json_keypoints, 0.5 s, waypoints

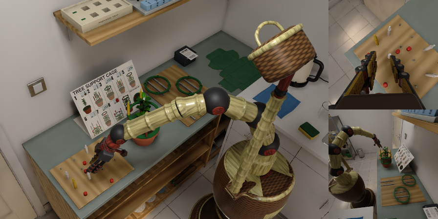R 386 740 172, 24 43 -87, 88 -47 1, 32. Camera -411 935 1463, 54 -39 -75, -53 -85 6
{"arm": {"points": [358.0, 687.9, 276.1, 363.3, 752.2, 171.6, 409.3, 727.6, 171.9]}}

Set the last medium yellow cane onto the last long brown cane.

{"arm": {"points": [364.3, 747.1, 254.1, 367.8, 813.5, 150.8, 414.6, 790.4, 150.8]}}
